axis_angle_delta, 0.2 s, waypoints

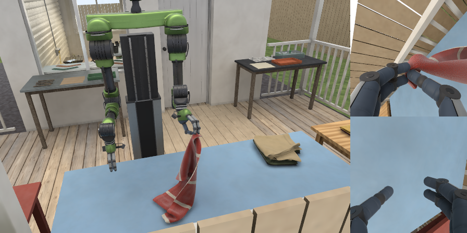R 376 -250 946, 50 0 -87, 87 0 50, 50, tips 0 -34 146, 12 33 147, -12 32 147. L 553 187 1206, 85 27 -46, -32 -43 -84, 0, tips 0 6 142, 12 -6 144, -12 -6 145. Base. Camera 1597 -141 1857, -87 19 -45, 23 97 -4

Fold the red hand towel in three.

right position: 0.0 0.0 0.0; gripper: 5.0; thumb: 0.0 0.0 0.0; index: 0.0 0.0 0.0; middle: 0.0 0.0 0.0
left position: -1.1 2.8 -1.7; rotation: -0.60 0.48 0.64 4.2; gripper: 0.0; thumb: 0.0 -1.7 -1.0; index: 0.0 1.3 -0.7; middle: 0.0 1.4 -0.7
base: 0.0 0.0 0.0
